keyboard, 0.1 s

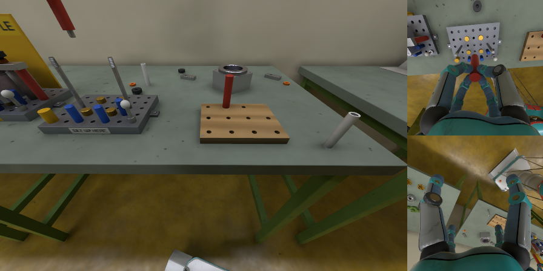R 491 -166 5, 1 100 -1, -95 1 31, 126, tips 0 -73 123, 72 0 123, 0 72 123, -72 0 123. L -261 -58 333, 1 100 1, 77 -1 64, 14, tips 0 14 123, 14 0 123, 0 -14 123, -13 0 123. Base. Camera 1030, 0 66 75, 100 0 0

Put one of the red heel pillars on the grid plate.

L> a21 r4 s1 q1 x14
